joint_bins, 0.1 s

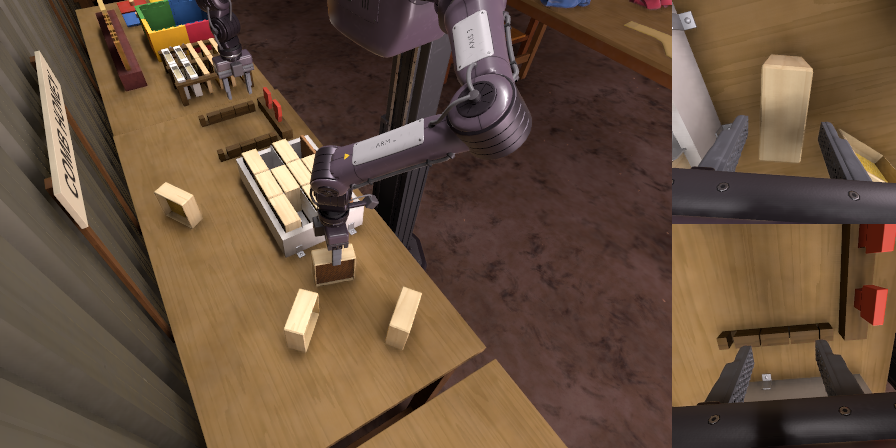R joints 80 89 -118 118 -55 -17 31, 290 -383 196, 0 0 -100, -99 11 0, 57. L joints 71 55 -114 103 -53 -19 110, 370 258 132, 0 0 -100, 40 92 0, 65. Torso joints 930. Base. Camera 683 703 908, -37 -51 -78, -82 58 1

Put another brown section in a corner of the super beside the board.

128 128 128 128 128 128 128 132 126 126 128 125 131 128 126 150 128 128 128 128
